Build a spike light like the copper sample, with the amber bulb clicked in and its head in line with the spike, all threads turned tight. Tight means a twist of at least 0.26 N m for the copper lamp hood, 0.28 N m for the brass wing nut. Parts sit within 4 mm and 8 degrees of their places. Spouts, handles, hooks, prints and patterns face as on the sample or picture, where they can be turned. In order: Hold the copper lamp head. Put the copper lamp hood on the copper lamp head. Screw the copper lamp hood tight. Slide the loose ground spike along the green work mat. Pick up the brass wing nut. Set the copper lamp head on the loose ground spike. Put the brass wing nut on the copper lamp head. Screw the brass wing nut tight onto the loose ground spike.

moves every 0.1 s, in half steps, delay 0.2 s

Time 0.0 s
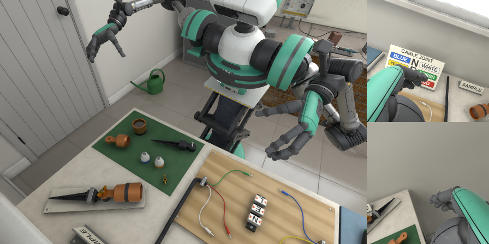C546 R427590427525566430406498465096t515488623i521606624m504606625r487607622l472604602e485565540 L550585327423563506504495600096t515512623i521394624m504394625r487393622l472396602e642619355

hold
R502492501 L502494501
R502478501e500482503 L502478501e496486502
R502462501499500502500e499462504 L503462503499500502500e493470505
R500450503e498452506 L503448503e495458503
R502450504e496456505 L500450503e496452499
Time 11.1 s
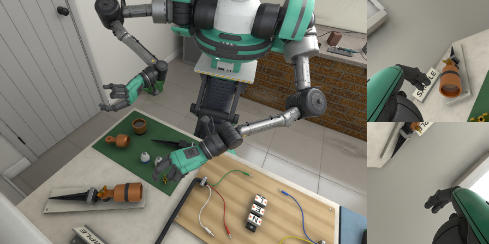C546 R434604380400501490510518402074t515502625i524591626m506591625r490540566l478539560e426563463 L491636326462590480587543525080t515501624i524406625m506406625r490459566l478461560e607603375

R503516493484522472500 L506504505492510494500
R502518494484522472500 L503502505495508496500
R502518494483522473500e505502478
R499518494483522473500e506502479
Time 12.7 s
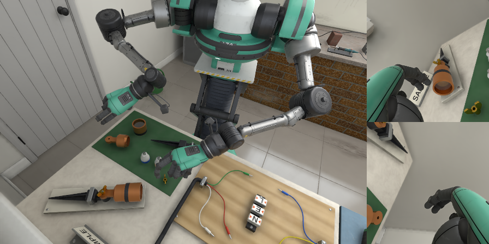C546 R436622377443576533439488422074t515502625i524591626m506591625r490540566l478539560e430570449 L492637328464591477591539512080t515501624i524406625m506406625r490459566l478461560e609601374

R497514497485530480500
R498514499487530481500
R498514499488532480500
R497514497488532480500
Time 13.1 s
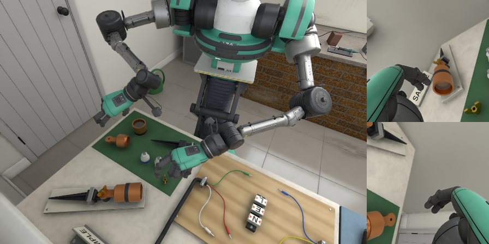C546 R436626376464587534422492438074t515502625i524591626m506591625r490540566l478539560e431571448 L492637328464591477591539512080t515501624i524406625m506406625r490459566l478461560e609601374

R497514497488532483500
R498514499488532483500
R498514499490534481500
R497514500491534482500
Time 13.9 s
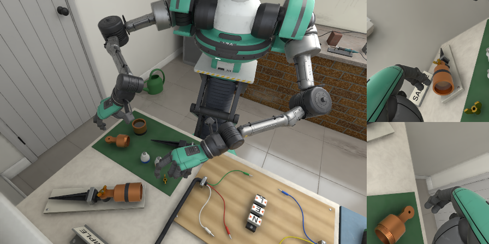C546 R437633376504596527402509484074t515502625i524591626m506591625r490540566l478539560e432575447 L492637328464591477591539512080t515501624i524406625m506406625r490459566l478461560e609601374

R500504500497514495500e500496497
R497510500494530488500
R497512500494536485500
R497512500494536485500
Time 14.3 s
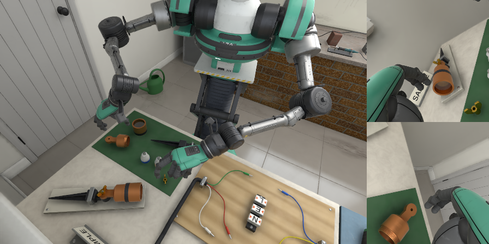C546 R437634375512597523401514494074t515502625i524591626m506591625r490540566l478539560e432575447 L492637328464591477591539512080t515501624i524406625m506406625r490459566l478461560e609601374

R499512502496536486500
R499510502497538487500
R499510502497538487500
R499512502497536487500
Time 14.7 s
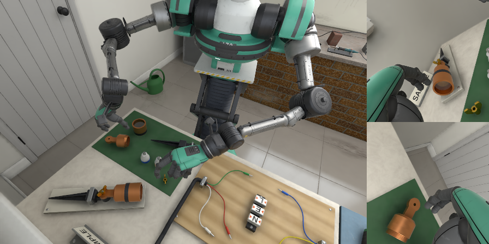C546 R437637375528595514405525520074t515502625i524591626m506591625r490540566l478539560e432577447 L492637328464591477591539512080t515501624i524406625m506406625r490459566l478461560e609601374

R499510502499536489500
R499508502500538490500
R499508502500538490500
R500508500502538488500e503502497
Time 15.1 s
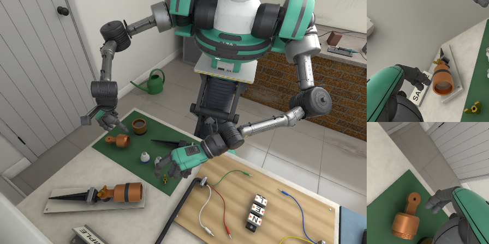C546 R437639375538592503417533545074t515502625i524591626m506591625r490540566l478539560e433579447 L492637328464591477591539512080t515501624i524406625m506406625r490459566l478461560e609601374

R502508501503536490500
R500506503503536490500
R500508503505538491500
R499506502506538492500
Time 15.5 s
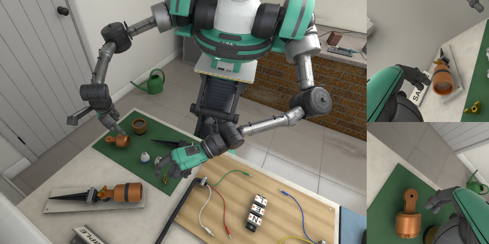C546 R437641375545589492436538566074t515502625i524591626m506591625r490540566l478539560e434580446 L492637328464590477591539512080t515501624i524406625m506406625r490459566l478461560e609601374

R500506503508538491500
R500504503508538491500
R502504501509536492500
R500504500509536492500
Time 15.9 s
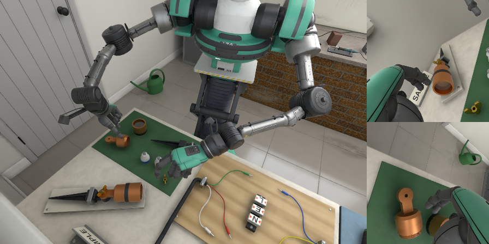C546 R437642375547587483460538583074t515502625i524591626m506591625r490540566l478539560e434582445 L492637328464591477591539512080t515501624i524406625m506406625r490459566l478461560e609601374

R500504500511536493500
R500502503512536492500
R502502501512536492500
R502500501512534494500
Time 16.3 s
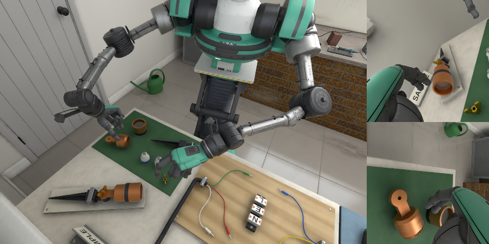C546 R437643375546585476486533593074t515502625i524591626m506591625r490540566l478539560e436584444 L492637328464591477591539512080t515501624i524406625m506406625r490459566l478461560e609601374

R500498500508520496500
hold
R500500500
R500500500500500500500
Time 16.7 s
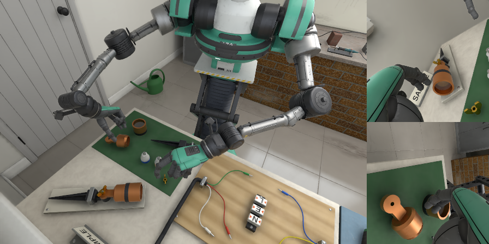C546 R438643375544585473509526596074t515502625i524591626m506591625r490540566l478539560e437585442 L492637328464591477591539512080t515501624i524406625m506406625r490459566l478461560e609601374

hold
R502500501
R502510501
R502524501
R502544501e507508495
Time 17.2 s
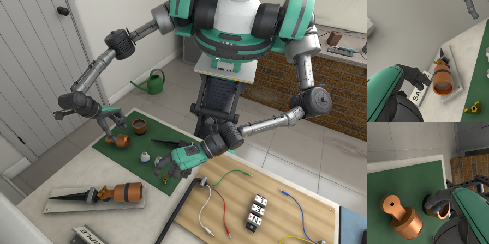C546 R438644375544585473510526596074t515502625i524591626m506591625r490540566l478539560e437585442 L492637328464591477591539512080t515501624i524406625m506406625r490459566l478461560e609601374

R503556500t500502500i500498500m500497500
R500548500t500504500i500496500m500495500
R500534500i500496500m500495500
R500516500t499500500i500501500m500499500
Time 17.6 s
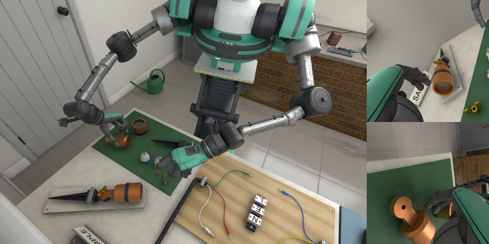C546 R438653375545585473509525596072t515503625i524590626m506590625r490540566l478539560e438587441 L492637328464590477591539512080t515501624i524406625m506406625r490459566l478461560e609601374

Rt500510500i500495500m500495499r500500499l501500499
Rt501522498i500490499m500490498r500500497l501500497
Rt502531495i499485499m500485497
Rt500492500i500503500m500504501r500500501l500500501
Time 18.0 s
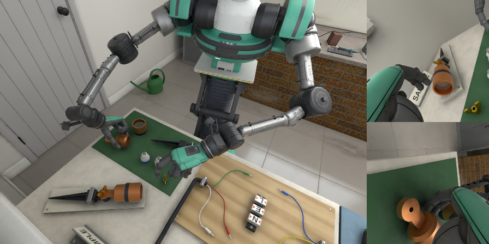C546 R438656375544585473509525596059t515511625i523585626m506584625r490540566l479539559e439588440 L492637328464590477591539512080t515501624i524406625m506406625r490459566l478461560e609601374

Rt499487500i500507500m500505501l500500502
Rt499486500i501507500m500506501
Rt499494500m500502500
Rt500501500
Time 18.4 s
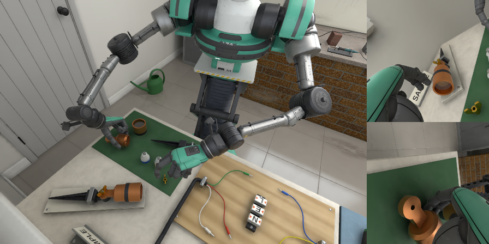C546 R438657375544585473509526596061t515509624i523584625m506585625r490540566l479539559e440588440 L492637328464591477591539512080t515501624i524406625m506406625r490459566l478461560e609601374

Rt500502500m500499500
hold
Rt500501500
hold
R499500502t500504500i500497500m500497500
R497500503497498500500t500505500i500495500m500495500 L500498500498504499500
R499498504t500505500i500495500m500495500 L498496499497508497500
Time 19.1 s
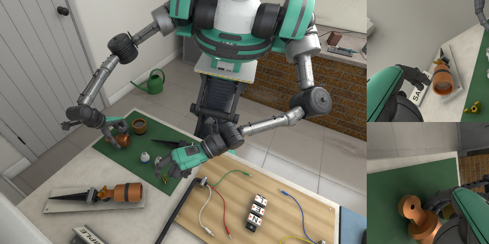C546 R438656375544585473509526596064t515507624i524585625m506586625r490540566l479539559e440588440 L492637328464590477591539512080t515501624i524406625m506406625r490459566l478461560e609601374

Rt500505500i500495500m500495500 L496494499495512496500
Rt500504500i500495500m500495500 L494494501495514496500
Rt500504500i500495500m500495500 L496492499494514495500
Rt500501500i500499500m500499500 L496488499494516495500
